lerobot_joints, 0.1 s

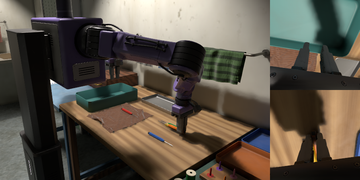R joints 81 69 66 110 -86 -72 -27, 418 -320 29, 0 0 -100, -100 -5 0, 13. L joints 60 61 110 123 -68 -112 5, 414 215 162, 0 0 -100, 100 -2 0, 28. Torso joints 824. Base. Camera -330 -939 536, 58 75 -32, 79 -62 -1
{"right_j1.pos": 80.5, "right_j2.pos": 69.1, "right_j3.pos": 66.4, "right_j4.pos": 110.2, "right_j5.pos": -86.3, "right_j6.pos": -72.0, "right_j7.pos": -27.0, "right_grip.pos": 14, "left_j1.pos": 60.3, "left_j2.pos": 61.3, "left_j3.pos": 109.9, "left_j4.pos": 123.0, "left_j5.pos": -68.2, "left_j6.pos": -112.5, "left_j7.pos": 4.8, "left_grip.pos": 30, "t1.pos": 823.6, "forward.pos": 0.0, "left.pos": 0.0, "turn_left.pos": 0.0}

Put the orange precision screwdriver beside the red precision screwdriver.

{"right_j1.pos": 81.2, "right_j2.pos": 70.0, "right_j3.pos": 68.5, "right_j4.pos": 112.9, "right_j5.pos": -84.6, "right_j6.pos": -75.7, "right_j7.pos": -24.4, "right_grip.pos": 9, "left_j1.pos": 60.6, "left_j2.pos": 61.3, "left_j3.pos": 110.0, "left_j4.pos": 123.0, "left_j5.pos": -67.8, "left_j6.pos": -112.8, "left_j7.pos": 5.0, "left_grip.pos": 30, "t1.pos": 821.5, "forward.pos": -0.1, "left.pos": 0.0, "turn_left.pos": 0.0}
